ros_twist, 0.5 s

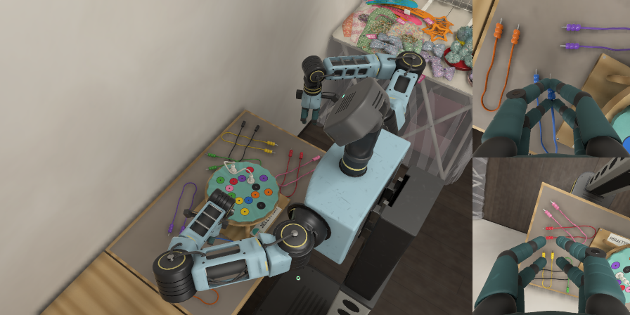R 319 -321 236, -8 -3 -100, -36 93 0, 13, tips 19 -15 131, 19 15 131, -19 15 131, -19 -15 131. L 380 208 93, 23 12 -97, 45 -89 -1, 0, tips 19 3 132, 19 -7 133, -19 -6 132, -19 9 133. Base. Camera -92 681 1360, 36 -49 -79, -80 -60 0

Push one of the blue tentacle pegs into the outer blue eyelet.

right_twist: {linear: {x: 0.000, y: 0.000, z: 0.000}, angular: {x: 0.00, y: 0.00, z: 0.00}}
right_gripper: {position: 0.013}
right_thumb: {thumb_x: 0.000, thumb_y: 0.000, thumb_z: 0.000}
right_index: {index_x: 0.000, index_y: 0.000, index_z: 0.000}
right_middle: {middle_x: 0.000, middle_y: 0.000, middle_z: 0.000}
right_ring: {ring_x: 0.000, ring_y: 0.000, ring_z: 0.000}
left_twist: {linear: {x: 0.002, y: -0.007, z: 0.073}, angular: {x: -0.16, y: 0.30, z: 0.21}}
left_gripper: {position: 0.000}
left_thumb: {thumb_x: 0.000, thumb_y: 0.000, thumb_z: 0.000}
left_index: {index_x: 0.000, index_y: 0.000, index_z: 0.000}
left_middle: {middle_x: 0.000, middle_y: 0.000, middle_z: 0.000}
left_ring: {ring_x: 0.000, ring_y: 0.000, ring_z: 0.000}
cmd_vel: {linear: {x: 0.000, y: 0.000}, angular: {z: 0.000}}
